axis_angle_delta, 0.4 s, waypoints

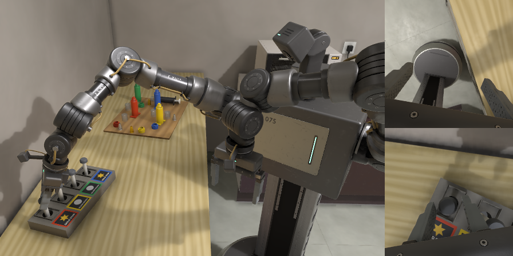R 643 -549 93, 34 -22 -91, -55 -84 0, 42. L 384 -44 214, 0 0 -100, 0 -100 0, 110. Base. Camera 949 213 742, -71 -50 -49, -58 81 1

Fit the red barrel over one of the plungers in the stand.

right position: -1.0 -0.5 4.9; rotation: 0.02 0.02 -1.00 1.0
left position: 0.1 0.0 0.0
base: 0.0 0.0 0.0
